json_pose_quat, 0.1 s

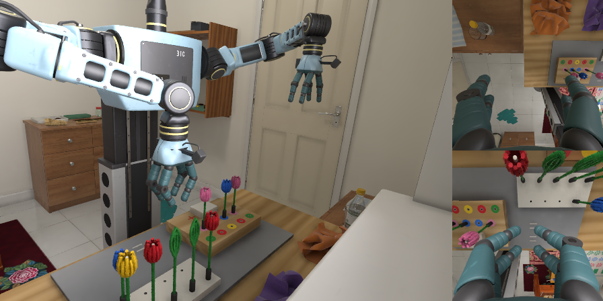R 375 -186 193, -1 1 -100, 1 -100 -1, 19, tips 19 -18 131, 19 18 131, -19 18 131, -19 -18 131. L 428 314 405, 0 0 -100, 0 -100 0, 112, tips 19 66 131, 19 -66 131, -19 -66 131, -19 66 131. Base. Camera 825 -554 465, -61 74 -27, 76 65 7
{"right": {"position": [0.375, -0.186, 0.193], "rotation": [0.004, -1.000, -0.003, 0.003], "gripper": 0.019, "thumb": [0.019, -0.018, 0.131], "index": [0.019, 0.018, 0.131], "middle": [-0.019, 0.018, 0.131], "ring": [-0.019, -0.018, 0.131]}, "left": {"position": [0.428, 0.314, 0.405], "rotation": [0.000, 1.000, 0.000, -0.001], "gripper": 0.112, "thumb": [0.019, 0.066, 0.131], "index": [0.019, -0.066, 0.131], "middle": [-0.019, -0.066, 0.131], "ring": [-0.019, 0.066, 0.131]}, "base": [0.000, 0.000, 0.000]}

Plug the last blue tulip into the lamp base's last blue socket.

{"right": {"position": [0.397, -0.257, 0.186], "rotation": [0.001, -1.000, -0.003, 0.002]}}
